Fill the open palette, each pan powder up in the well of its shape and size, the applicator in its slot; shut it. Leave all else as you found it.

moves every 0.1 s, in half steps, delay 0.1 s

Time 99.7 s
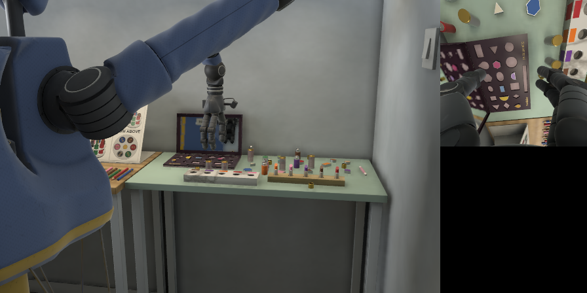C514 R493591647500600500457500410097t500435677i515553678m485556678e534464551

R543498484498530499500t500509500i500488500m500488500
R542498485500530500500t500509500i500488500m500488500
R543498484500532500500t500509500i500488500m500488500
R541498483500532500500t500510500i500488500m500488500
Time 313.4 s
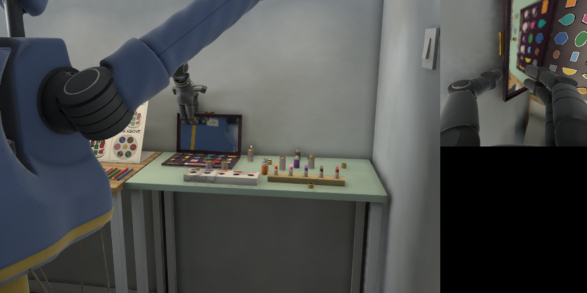C514 R468572686516577562481564426045t500465677i515533678m485533678e521457561

R497508501
R497508501
R498506499
R498496499
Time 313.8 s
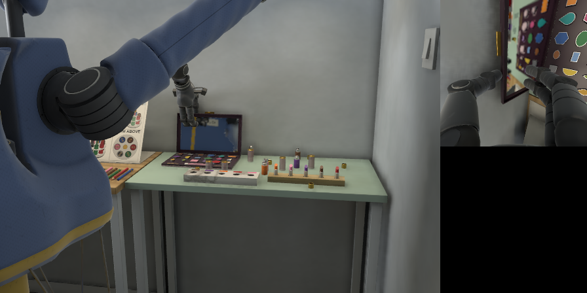C514 R468574686516576562481564426046t500464677i515533678m485533678e522458562

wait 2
Rt500502500
hold
Rt500502499
R495498492
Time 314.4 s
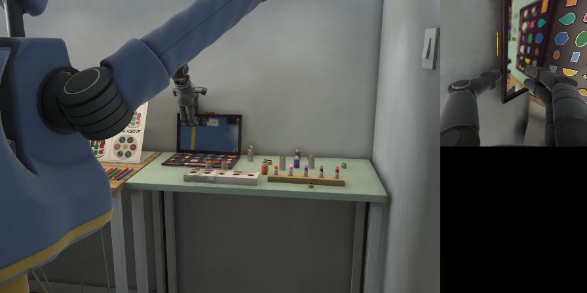C514 R468573686516577562481564426045t500465677i515533678m485533678e522458562

R492496479
R489496468
R488496469
R490496478
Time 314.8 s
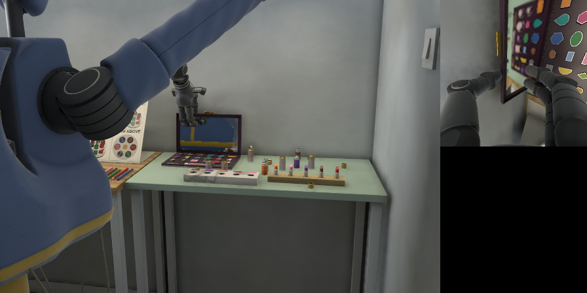C514 R467573681516576563481565426046t500465676i515533678m485533678e523457559

R494496487
R496496495t500503500
R498496503
R501498510
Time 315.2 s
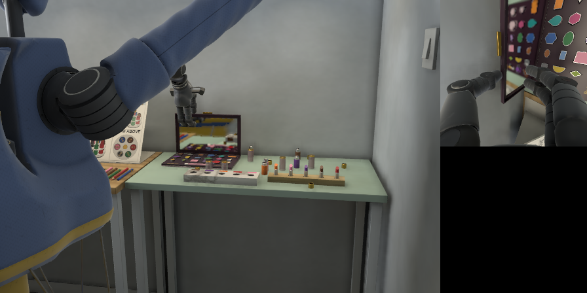C514 R466572679516577562481564426045t500466676i515533678m485533678e523456559

R501506517
R502514515t500501500e502514513
R499524502e504514509
R493528484
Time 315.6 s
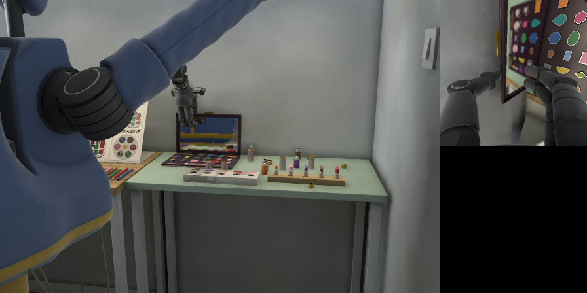C514 R467574682516576563481565426048t500462677i515533678m485533678e522458560

R489526468496498500500t500508499
R488524458493498500500t500514499
R485524451489500503500t500519498
R483526450486500503500t500524497e503498495
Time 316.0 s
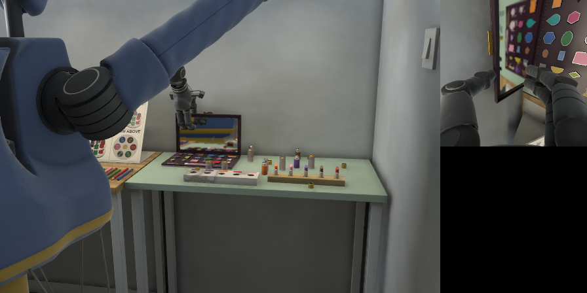C514 R465575675516576564481565427060t500450678i515533678m485533678e524457558

R486530457485500502500t500527496e501500498
R488536462482500503500t500530496e501506503
R489542468481500505500t500531495e503510507
R489550468478498505500t500532495e504514509
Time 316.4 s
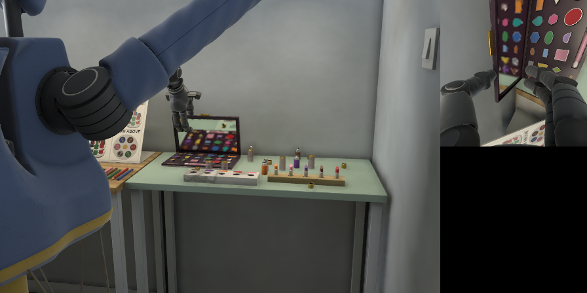C514 R462575666516577562480564425055t500455677i515533678m485533678e524455555

R489562468475498506500t500529496
R488542465479500504500t500497502
R486534454482500503500t500485504
R485540456484500504500t500482504
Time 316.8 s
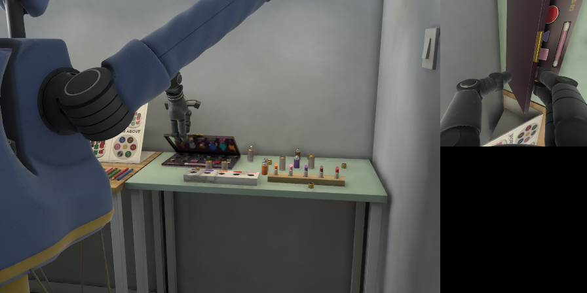C514 R461587658513585551479553418030t500480674i515533678m485533678e525458558

R488548465486500503500e506522518
R491548476487500502500e501522522
R491544483487500502500t500498500e505526519
R494538487489500503500e508526514
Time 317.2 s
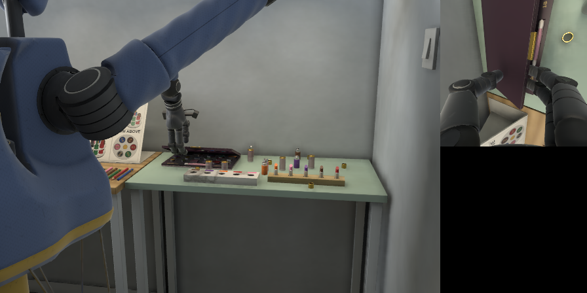C514 R459598651511590542478544413044t500466677i515533678m485533678e525463562

R496530488492500502500e507520511
R496522491492500502500e505516510
R495516492492500502500
R495508492492500502500
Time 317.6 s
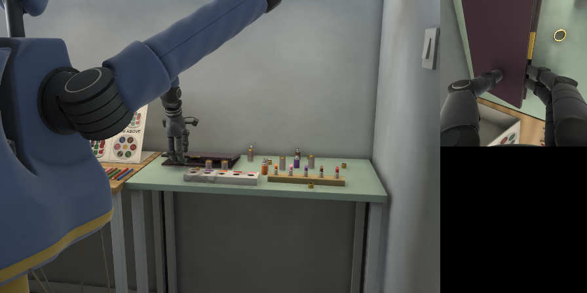C514 R458604649509593536477537410045t500466677i515533678m485533678e525466565

R496502491
R495498490496500502500
R495494490492500502500
R496488491486500503500
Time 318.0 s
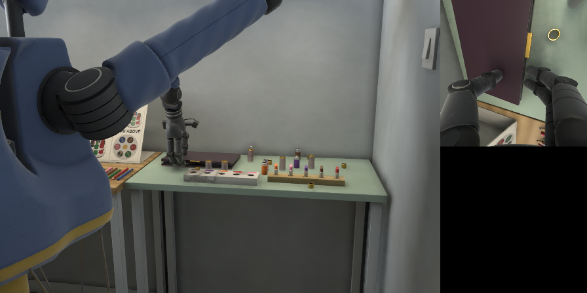C514 R457605646508594532477533409045t500466677i515533678m485533678e525466565

R495482492478500505500
R494480491467500508500
R494480491461500511500e478492522
R495482490461500511500e476496525
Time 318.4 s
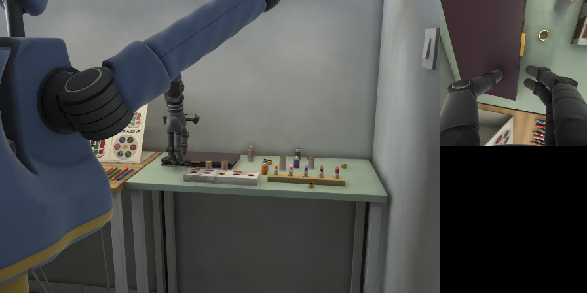C514 R457602644503599513476513404045t500466677i515533678m485533678e522463567

R496486488470500507500
R495494490482500503500
R495504490492500502500
R495508492
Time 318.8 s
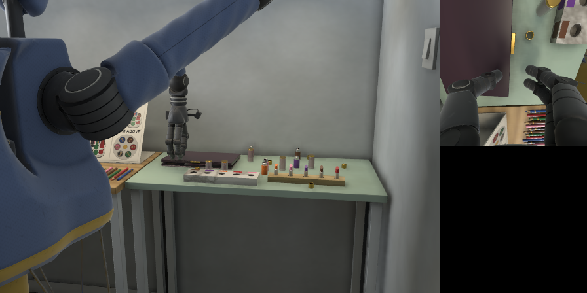C514 R456600641498600494475493403045t500466677i515533678m485533678e519464570

hold
R498500499
hold
hold
hold
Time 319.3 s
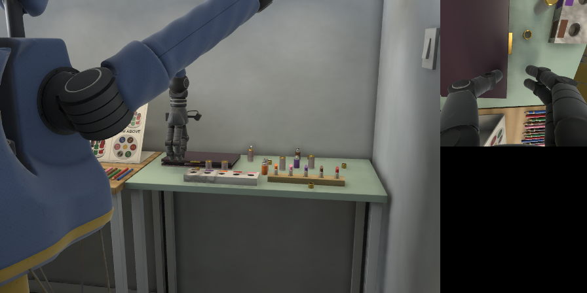C514 R456602641498600493475493403045t500466677i515533678m485533678e520464570

R497504498
R497508498
R497510498
R498508499
R498510499
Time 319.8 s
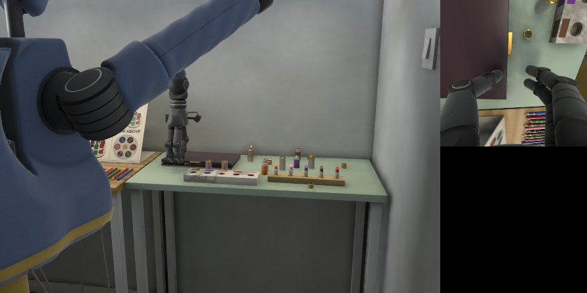C514 R456603640498600494475493403045t500466676i515533678m485533678e520465570

R498514499
R498516499
R498516499t500498501
R498520496
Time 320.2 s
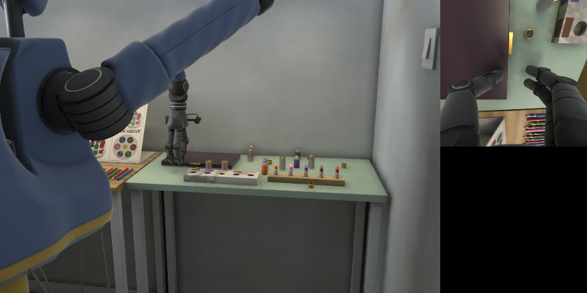C514 R456605641498600495475494403043t500468676i515533678m485533678e520466571

R498524496
R498498499497500501500t500496502
Rt500495503
R497500498
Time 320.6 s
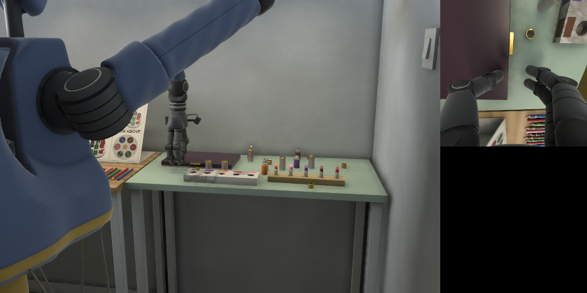C514 R456604641499600496475496403045t500465677i515533678m485533678e521466570

Rt500498501
Rt500499500
hold
R497500498t500494500i500505500m500505500
R498494496t500484500i500514500m500514500
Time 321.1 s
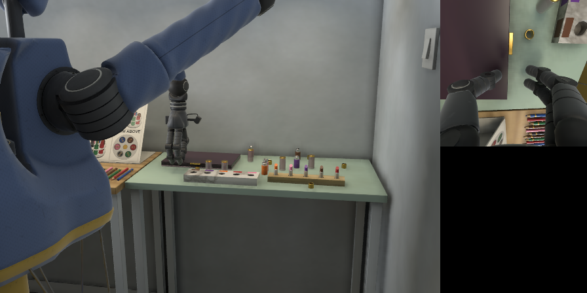C514 R456604641499600495475495403047t500464677i515534678m485534678e521466571

R498484496t500480499i500514500m500514500
R496468495501500498500t500487499
R494454494t500497500
R495450490503500499500t500503500m500502500
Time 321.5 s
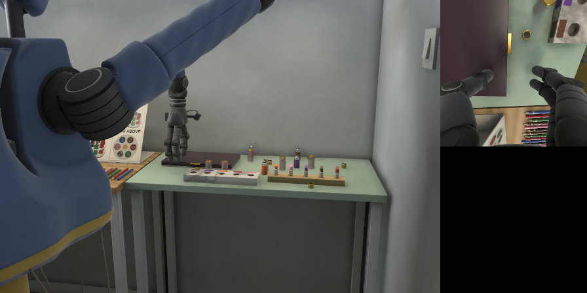C514 R456598640499600495475495403077t500447676i515547678m485547678e520463568

R496452488e502472473
R495450485503500499500
R491450483
R492452479503500499500
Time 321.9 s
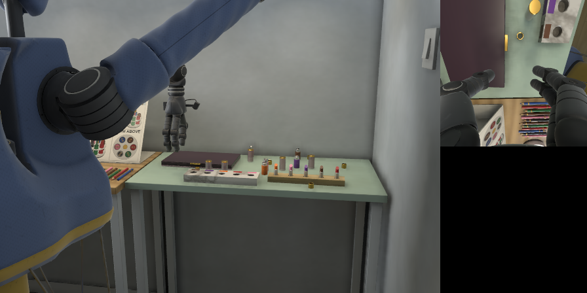C514 R455588637499600498475498403075t500450676i515547678m485547678e521456561

R495458478
R494468482501498498500
R495482490501498498500
R495492497
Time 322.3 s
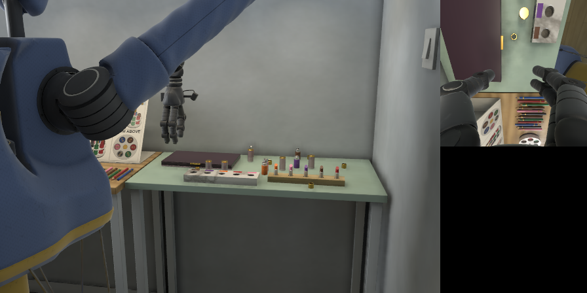C514 R454581633500600499476499403075t500450676i515547678m485548678e521452556

R498496499
hold
hold
hold
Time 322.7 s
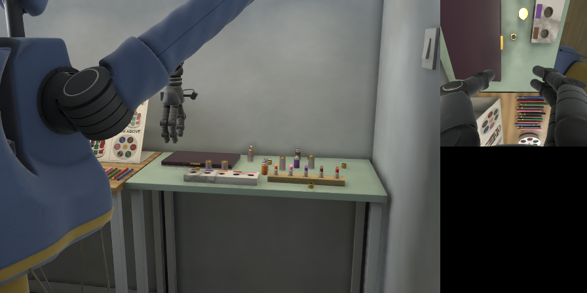C514 R455581633500600499476499403075t500450676i515547678m485548678e521452556

hold
hold
hold
hold
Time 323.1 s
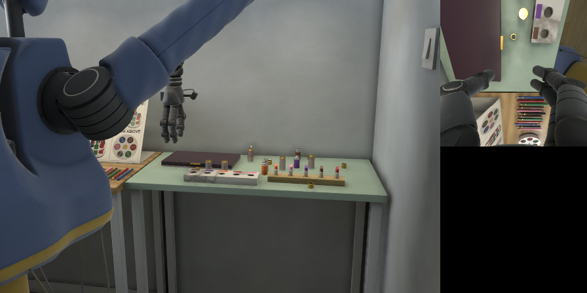C514 R454581633500600499476499403075t500450676i515547678m485548678e521452556

hold
hold
hold
hold
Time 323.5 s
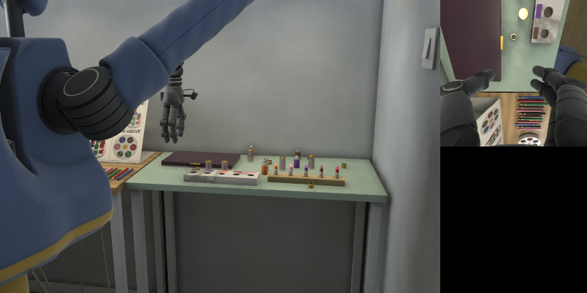C514 R455581633500600499476499403075t500450676i515547678m485548678e521452556

done
